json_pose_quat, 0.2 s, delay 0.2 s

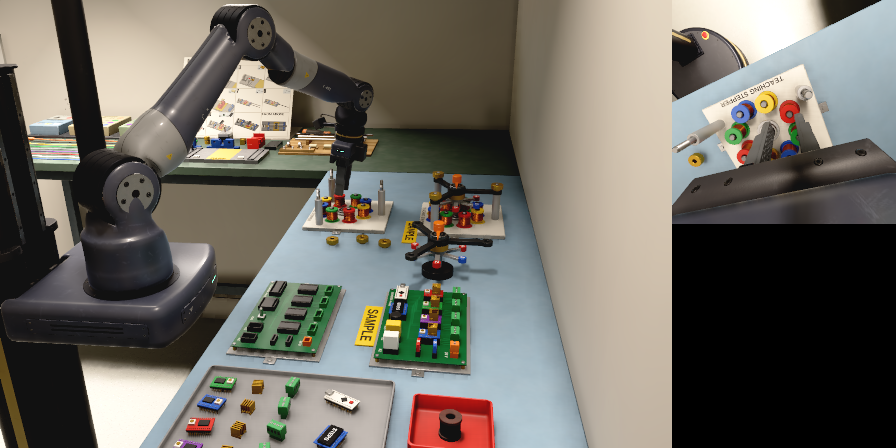R 372 482 61, -15 3 -99, 16 99 0, 32. Base. Camera 570 -952 540, -14 92 -37, 99 14 -3
{"arm": {"position": [0.372, 0.482, 0.061], "rotation": [0.078, -0.082, -0.994, -0.008], "gripper": 0.032}, "base": [0.000, 0.000, 0.000]}

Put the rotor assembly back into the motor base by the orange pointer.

{"arm": {"position": [0.417, 0.419, 0.084], "rotation": [0.056, -0.461, -0.885, -0.031]}}
